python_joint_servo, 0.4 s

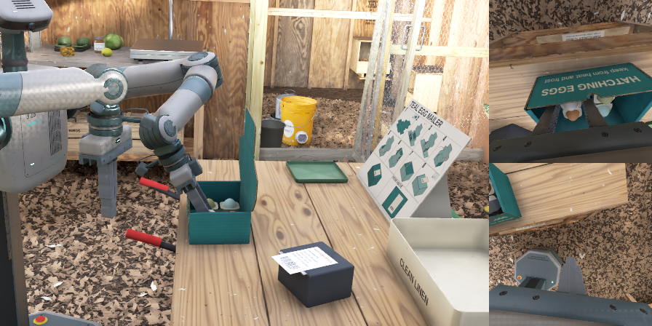R joints 132 58 -116 115 -66 91 -127, 500 -338 1012, 0 0 -100, 0 -100 0, 0. L joints 105 3 -104 101 -104 89 120, 620 -48 888, 46 19 -87, -39 92 0, 48. Torso joints 580. Base. Camera 1038 -1306 1510, -24 91 -33, 96 27 5
right.servo_j([2.311, 1.006, -2.030, 2.015, -1.158, 1.580, -2.224])
right.gripper.move(0.000)
left.servo_j([1.827, 0.056, -1.816, 1.756, -1.818, 1.558, 2.101])
left.gripper.move(0.048)
torso.move(0.580)
base.move(0.000, 0.000, 0.000)

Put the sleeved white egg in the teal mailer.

right.servo_j([2.310, 1.006, -2.031, 2.015, -1.160, 1.578, -2.224])
left.servo_j([1.826, 0.050, -1.834, 1.750, -1.817, 1.546, 2.112])
left.gripper.move(0.063)
